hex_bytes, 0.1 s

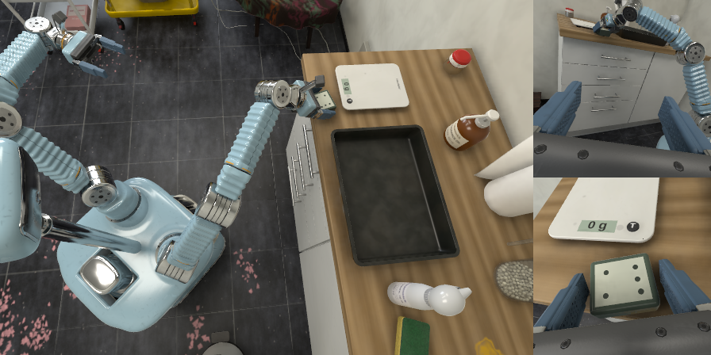R 220 739 505, 76 57 31, 38 0 -92, 86. L -434 723 615, 94 7 -34, -33 -7 -94, 94. Camera 1672, 5 95 32, 100 -6 0

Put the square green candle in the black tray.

807802800800800800620800800800800800800000
